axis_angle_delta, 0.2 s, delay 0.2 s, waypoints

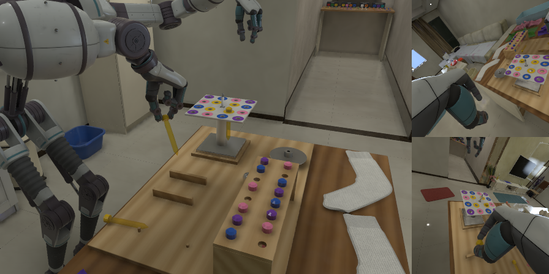R 628 -56 221, -15 2 -99, 56 83 -7, 6, tips 22 39 153, 24 75 155, 9 56 78. L 672 483 346, 0 0 -100, -91 42 0, 17, tips 22 -32 153, 23 -85 155, 9 -54 93. Base. Camera 1095 -751 571, -39 80 -45, 90 44 -1

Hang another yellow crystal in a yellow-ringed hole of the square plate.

right position: 3.9 14.2 8.4; rotation: 0.63 0.51 -0.58 39.9; gripper: 0.0; thumb: 0.1 1.1 -0.3; index: 0.2 -1.1 -0.3; middle: 0.0 0.0 0.0
left position: 0.0 0.0 0.1; rotation: 0.79 -0.55 -0.26 0.4; gripper: 1.7; thumb: 0.0 0.0 0.0; index: 0.0 0.0 0.0; middle: 0.0 0.0 0.0
base: 0.1 0.0 0.0
